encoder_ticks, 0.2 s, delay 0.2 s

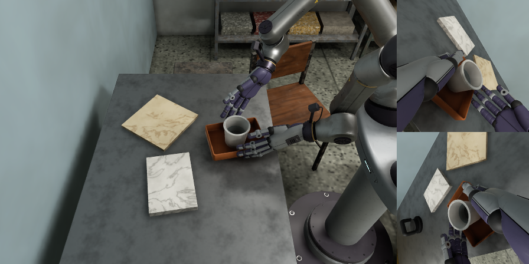R joints -10 37 98 57 29 22, 539 10 942, -5 98 -18, 66 -10 -75, 34, tips 61 114 82, 33 159 105, 5 170 110, -22 161 106. L joints -31 43 139 26 -63 82, 507 19 901, 61 -76 -21, -65 -63 42, 35, tips 61 -114 82, 33 -159 105, 5 -172 108, -22 -161 104. Camera 627 720 1637, 7 -66 -75, -100 -8 -2
1935,2466,3161,2692,2383,2301,34,61,114,82,33,159,105,5,170,110,-22,161,106,1694,2538,3626,2345,1328,2981,35,61,-114,82,33,-159,105,5,-172,108,-22,-161,104

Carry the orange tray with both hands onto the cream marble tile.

1936,2462,3117,2672,2417,2357,30,61,114,82,33,159,105,5,163,119,-21,155,112,1711,2487,3572,2312,1435,2934,20,60,-114,82,33,-159,105,5,-163,118,-21,-155,113
